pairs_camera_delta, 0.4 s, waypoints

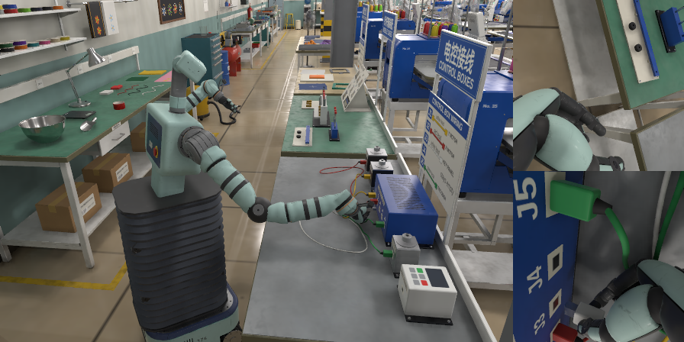R 424 144 1476, 67 -31 67, 0 91 42, 3, tips 13 28 105, 13 51 106, 6 37 53. L -105 -333 2122, 67 51 -54, -31 -47 -83, 16, tips 13 -19 104, 13 -60 105, 5 -37 62. Base. Camera 815, -3 -91 -42

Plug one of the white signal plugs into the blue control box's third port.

R: position x=+7 y=+0 z=+0 rotation rx=-0.2 ry=-2.4 rz=+1.4 grip=-3 thumb thumb_x=+2 thumb_y=+18 thumb_z=-7 index index_x=+3 index_y=-18 index_z=-7 middle middle_x=+0 middle_y=+0 middle_z=+1 | L: position x=+0 y=+0 z=+0 thumb thumb_x=+0 thumb_y=+0 thumb_z=+0 index index_x=+0 index_y=+0 index_z=+0 middle middle_x=+0 middle_y=-1 middle_z=-1 | base forward=+0 left=+0 turn_left=+0.0
